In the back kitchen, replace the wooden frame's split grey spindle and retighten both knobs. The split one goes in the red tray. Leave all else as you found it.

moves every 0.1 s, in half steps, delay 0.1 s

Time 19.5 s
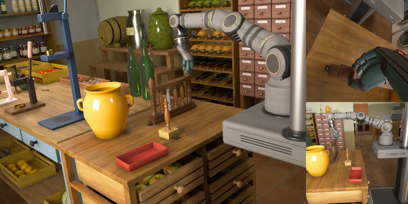C517 R532581620496592539509539408026t510519604i518561605m503553604e574534562

R493500502500636500500t503497500i500501500m500509501e526490507
R493498502500638500500
R495498503500638500500t500502501
R495498506500638500500
R496500507500638503500t500501500
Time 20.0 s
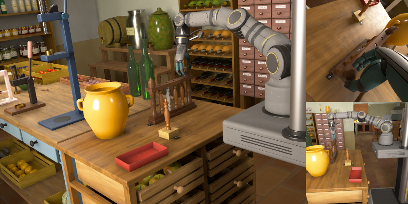C517 R532581620535592520420540454034t513516605i518562605m503562605e580529563

R498500509500638503500
R499498507500638503500
R501498508500638500500
R503498508500638500500
R505500507500636500500
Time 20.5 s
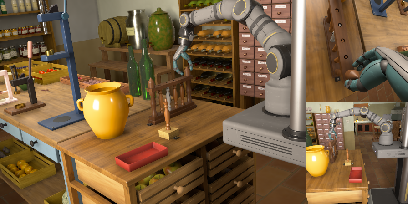C517 R532581621536592484416539538033t513517604i518562605m503562605e583519558

R506498505502636501500
R506498505502636501500
R507498504502638501500e477482475
R509500502500638500500
R510500501500638500500
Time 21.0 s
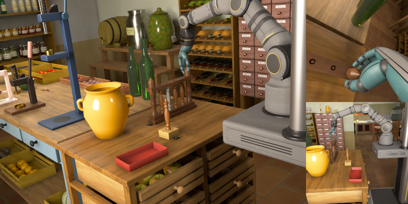C517 R532581621504592461491539592033t513517604i518562605m503562605e579514551

R508498499500638500500
R507498498500638500500
R507500495500638500500
R505500494500638500500
R504500493501638498500i499499500
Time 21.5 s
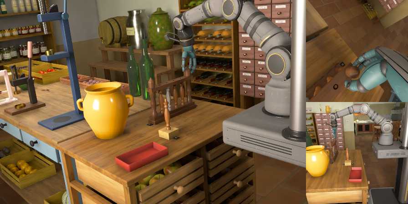C517 R533581621467592477575540553034t513517604i518563606m503562605e571516549

R502500491501638498500
R501500490500636500500i499498499
R498500490500636500500
R497500492500636500500i500498499
R497500495500630500500i500498500
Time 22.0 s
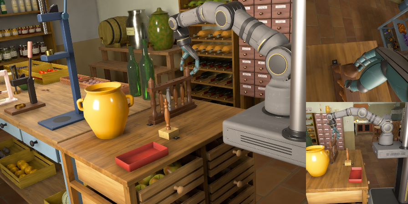C517 R533581620464592517584540462033t513517604i517562605m503562605e566524552

R498500496500590500500
R501500498500546500500i500500501
hold
hold
hold
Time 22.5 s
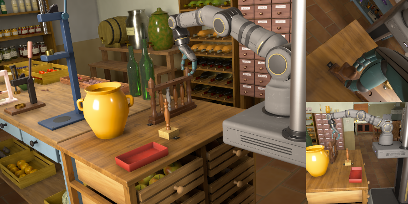C517 R533581620474592529562539432033t513517604i517561606m503562605e566528554

Rt500502500i501496500m500497500
Rt500504500i501494500m500495500
R500500500500498500500t500504500i500493500m500495500
Rt500504500i500498499m500495500
R500500500500496500500t500504500i500499499m500495500
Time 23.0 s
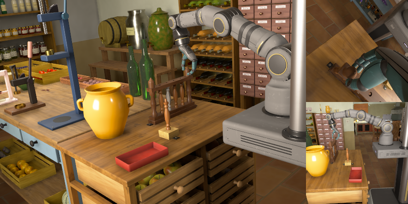C517 R533582620474592529562539432025t513520604i518558606m503557605e566528554

R500500503500494500500m500495500
R502500501500482500500t500499500m500495500
R503500503500464500500i500499500m500495500
R503498505500426500500m500495500
R503498508500394500500m500495500
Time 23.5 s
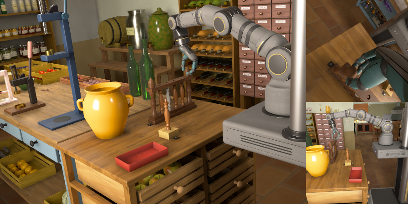C517 R533582620468592523575539447022t513520604i518559606m503550606e566526553

R503498508500372500500t500505499i500496499m500499499e517458483
R501500511500364500500t501512498i499491498m500497498
R498500511500362500500t502519494i499486496m501494496
R495500512500360500500t502518495i499485496
R491500511502360501500i500484495m501491496
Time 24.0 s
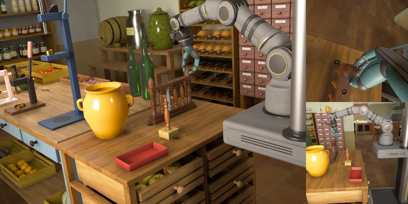C517 R534581620464592485585539535017t513526603i517559605m503550606e570517550

R488500511502360501500
R484500510502362501500
R481500507500362503500i500484496
R479500503500362503500t503516494
R477500499500360503500
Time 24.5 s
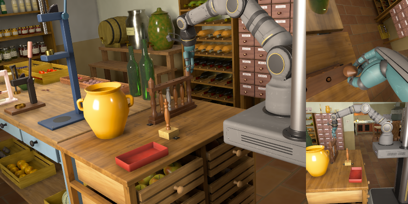C517 R534581621495592461513539591017t511525604i517559605m503550606e577513550

R476500495499360502500
R475500492499360502500
R476500487497362503500
R479500484497362503500t506517494i500486496e525532535
R482500481496362502500
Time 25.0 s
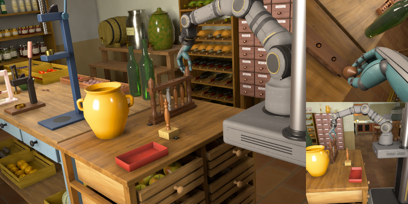C517 R533581622532592477428539557017t510524604i518557605m503550606e583517556

R486500480496360502500t505518494m501492496
R489500477497360500500
R493498478497360500500
R496498478497362500500
R499498480496362499500
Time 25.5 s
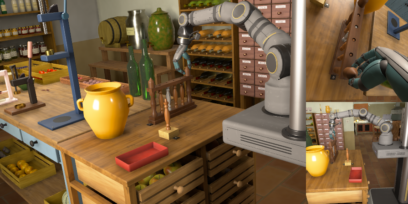C517 R532581621536592517415540465017t507523604i519555605m503549605e582527562

R503498481496362499500
R505498486498362499500
R508498488498362499500t508520494i499491497m501494498
R508498491498362499500
R510498495498362499500t507521493
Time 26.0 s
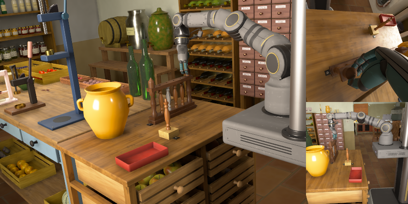C517 R532581620504592540489540409016t510523604i518555605m503548605e576534563

R511498496498370499500
R508498497498408499500
hold
hold
hold
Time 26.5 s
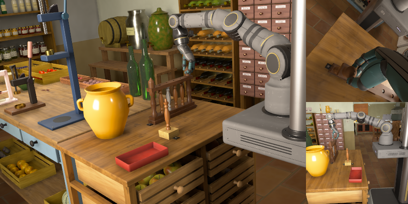C517 R532581620481592534544539419016t512523604i518556605m504547605e575532562

Rt503520493i499488496m500498498
Rt502515496i499491498m500498499
R503500500t501505499i500497499m500499500
Rt500499500i500501500m500501500
R503500500500504500500t500499500i500501500m500501500
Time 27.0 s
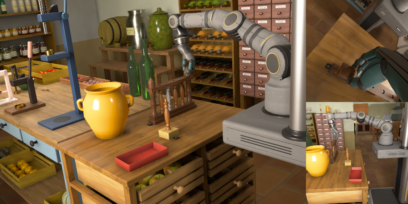C517 R532581620481592534543539419018t512522604i518557605m503547605e575532562

R502500501500508500500t500499500i500502500m500502500
R500498500500520500500t500499500i500503500m500503500
R498500499500538500500t501495500i500506500m500509500
R496500499500572500500t501494500i500506500m500516500
R494500500500606500500i500503500m500512501
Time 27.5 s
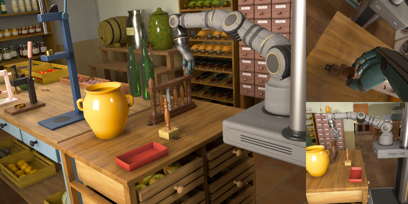C517 R532581620492592539517539410032t512516604i518563605m503559605e575533562

R492498501500628500500t500499500i499500500
R493500502500636500500t500501500m500501500e524490505
R493498502500638500500
R493498505500638500500i500499500
R495498506499636502500
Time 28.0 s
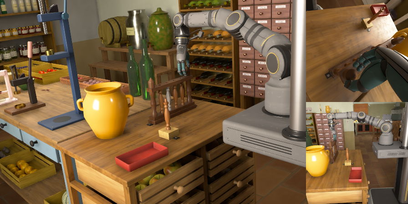C517 R532581620527592529438540432034t512516604i517562605m503562605e579531563

R496500507500636503500
R499500507500638503500
R501498508500638500500
R502498507500638500500
R503500508500636500500
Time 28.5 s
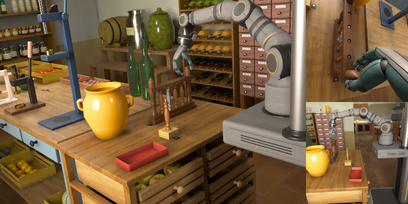C517 R532581620539592492410540519033t512516604i518562605m503562605e584521559

R505500507502636501500
R505498507502638501500e488470471
R506498505502638501500e482476471
R507498504500638500500e476482473
R509498502500638500500
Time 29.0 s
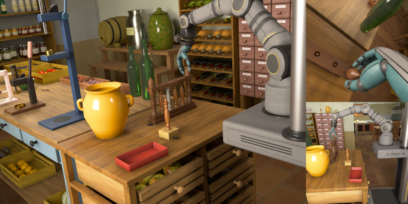C517 R532581621508592462481539590033t512516604i518562605m503562605e580514552

R507498501500638500500
R508500499502638501500
R508500497502636501500
R508500494500636500500
R505500494500638500500
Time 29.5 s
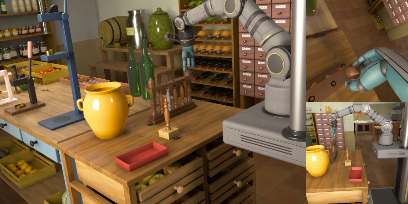C517 R533581621473592471561540568034t512516604i518563605m503562605e573514549

R504498493498638499500
R502498491500638500500
R501498490500636500500
R499500492500636500500i500498500
R498500493498638499500
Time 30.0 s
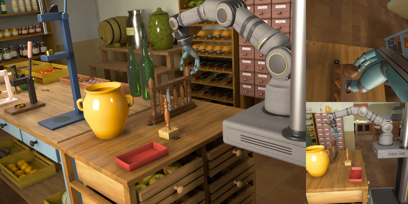C517 R533581620461592509590540481034t512516604i518563605m503562605e567522551

R497500495498630499500i500498500
R498500496498590499500i500499500
R500500497500546500500
Ri500501500
hold
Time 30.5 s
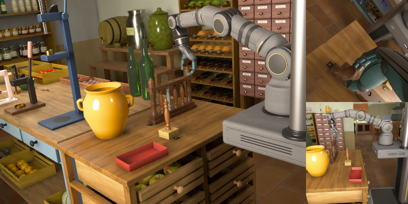C517 R532581620473592529562539432033t512516604i518561605m503562605e566528555

hold
Rt500503500i500497500m500498500
R502500501500498500500t500505500i500495500m500496500
Ri500495500m500496500
R502500501500496500500t500504500i500495500m500496500
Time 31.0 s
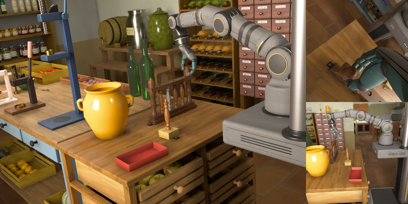C517 R533581620473592529562539432026t512520604i518559606m503559605e566528555

Rt500504500i500499500m500496500
R500498500500494500500t500504500m500496500
R502500501500482500500t500499500m500496500
R502500501500462500500m500496501
R503500505500426500500m500496501
